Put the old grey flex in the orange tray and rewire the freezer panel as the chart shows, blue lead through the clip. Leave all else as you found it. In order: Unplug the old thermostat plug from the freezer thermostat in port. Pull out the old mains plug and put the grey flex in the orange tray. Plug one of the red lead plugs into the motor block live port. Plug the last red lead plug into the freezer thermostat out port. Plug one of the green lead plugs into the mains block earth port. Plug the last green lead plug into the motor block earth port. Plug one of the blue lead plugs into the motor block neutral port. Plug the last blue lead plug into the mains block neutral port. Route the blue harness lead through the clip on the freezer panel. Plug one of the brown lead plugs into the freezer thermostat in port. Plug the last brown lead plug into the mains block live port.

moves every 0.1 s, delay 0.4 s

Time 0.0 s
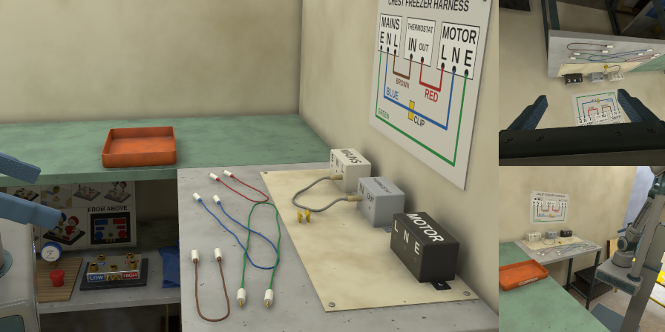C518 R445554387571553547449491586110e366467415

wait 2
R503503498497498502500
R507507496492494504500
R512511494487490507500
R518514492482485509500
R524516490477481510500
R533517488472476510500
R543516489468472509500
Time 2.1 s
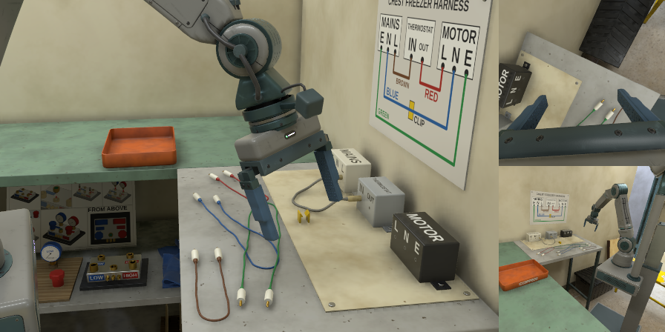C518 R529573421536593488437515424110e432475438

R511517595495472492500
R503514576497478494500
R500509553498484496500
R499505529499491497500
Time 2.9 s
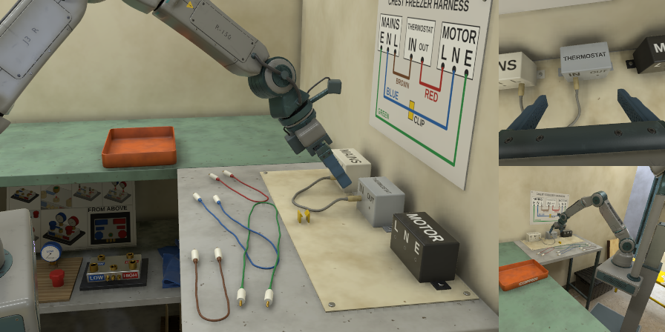C518 R545586494557582508514500401110e441490465

hold
R500500500500500500460
R502503500500500500460
R506509501500500500460
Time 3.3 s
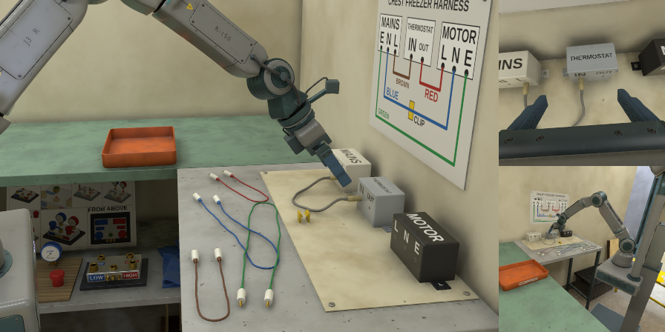C518 R545586494558581508515500401110e441490465

R510516502500500500460
R513522503
R514523503
R513522502
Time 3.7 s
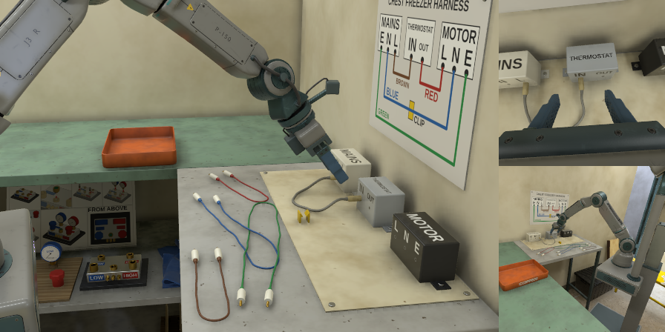C518 R546588495558581508515500401056e442492465

R512517501
R509513501
R506509500
hold
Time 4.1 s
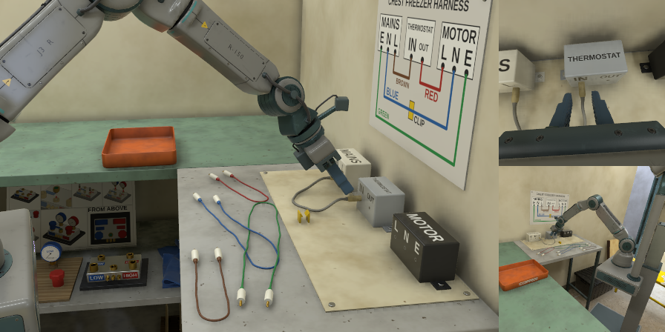C518 R551597496557581508515500401030e449499468

hold
R500499501500499500470
hold
R500500500
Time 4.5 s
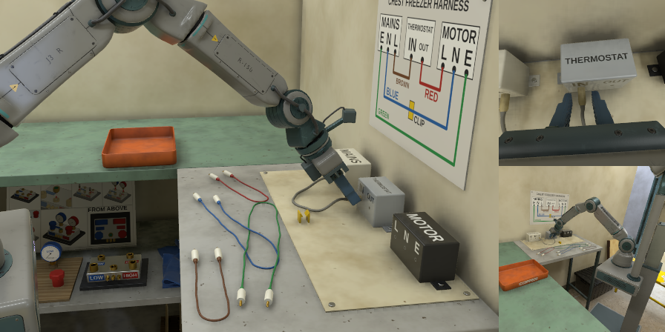C518 R554601496558581508515500401030e452502468

hold
hold
R496500499
R492500499
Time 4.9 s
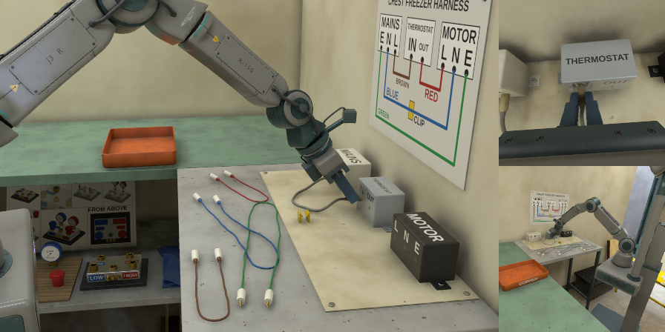C518 R554601496558581509515500401010e452502468

R487500498
R483500497
R486504498
R493510499
R497515499
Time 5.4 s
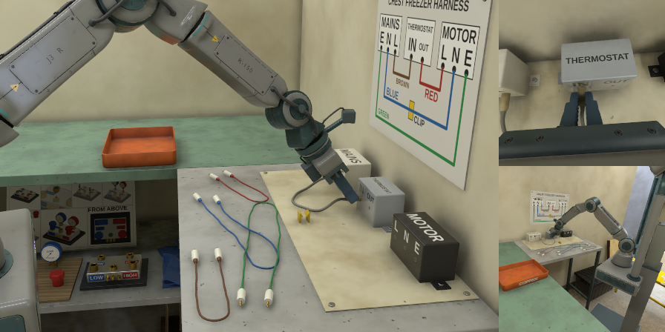C518 R553601496558581509516500401010e450501468

R499514499
R500510500
hold
hold
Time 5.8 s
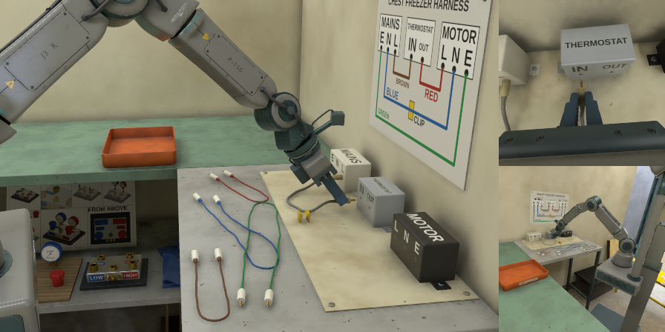C518 R548603495557581509515500401010e449501470

hold
R500500500500500500520
hold
hold
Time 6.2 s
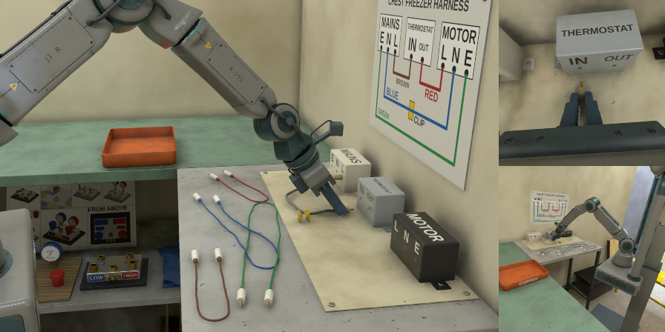C518 R548607495557581509515500401010e450502470

hold
R500498500
R499491499
R498481500
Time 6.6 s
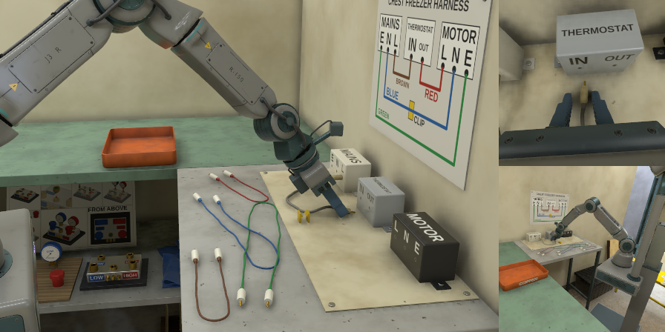C518 R548607495557581509515500401030e450502470

R495469502
R494463508
R492469524e484489504
R492480540
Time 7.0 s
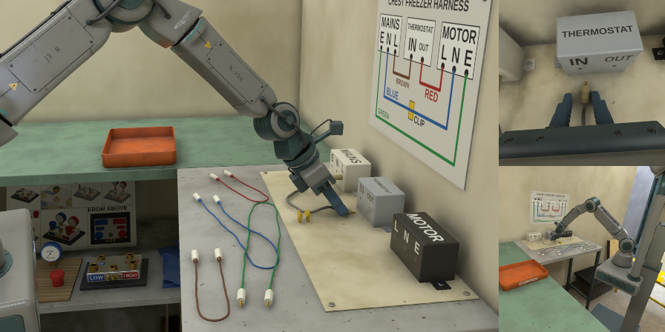C518 R548605495557581509515500401030e448500469

R492490549
R492494550500501499500
R494497547
R497501541
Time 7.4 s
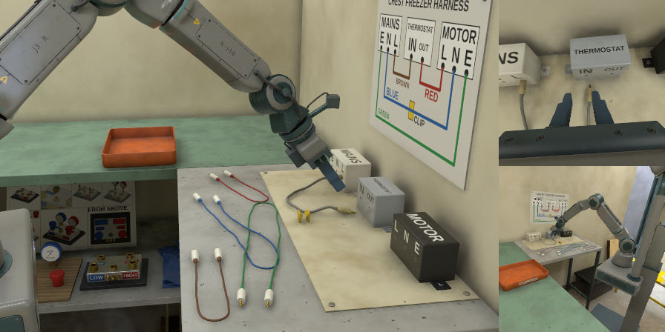C518 R545592502558581509516500401030e442495471

R503507525
R507510512
R506507503
hold
